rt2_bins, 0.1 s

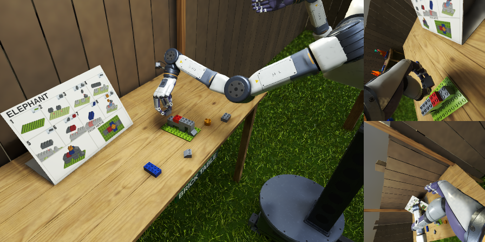R 499 -83 482, 17 98 7, 90 -12 -41, 96, tips 15 -12 123, 21 106 124, 4 106 125, -13 107 122, -28 104 102. L 589 468 110, -29 0 -96, 2 -100 0, 26, tips 15 -26 124, 24 -66 125, 6 -66 125, -10 -41 58, -22 -41 53. Base. Camera -49 1059 735, 53 -58 -62, -73 -68 0

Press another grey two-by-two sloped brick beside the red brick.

0 128 128 128 128 128 128 0 128 128 128 128 128 128 128 128 128 128 128 128 128 128 128 130 120 123 127 128 136 226 128 128 128 128 128 128 128 128 128 128 128 128 128 128 128 128 128 128
